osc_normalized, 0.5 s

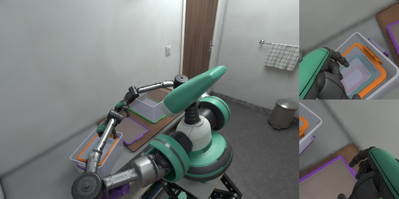R 577 57 167, 0 1 -100, 90 43 0, 42, tips 15 9 118, 15 87 123, 7 44 74, -10 40 66, -21 39 59. L 454 242 190, 1 -4 -100, -96 -27 0, 43, tips 15 -9 117, 15 -90 126, 6 -43 75, -10 -40 66, -22 -40 59. Base. Camera -222 545 866, 61 -58 -54, -72 -69 -6

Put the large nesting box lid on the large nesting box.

[0.345, -0.297, -0.311, -0.014, 0.004, -0.022, 0.51, 0.005, 0.055, -0.024, 0.007, -0.069, -0.067, 0.000, 0.000, 0.000, 0.000, 0.000, 0.000, 0.000, 0.000, 0.000, -0.012, -0.605, -0.194, 0.034, 0.005, -0.261, 0.50, 0.005, -0.051, -0.023, 0.007, 0.074, -0.087, 0.000, 0.000, 0.000, 0.000, 0.000, 0.000, 0.000, 0.000, 0.000, 0.000, 0.000, 0.000]
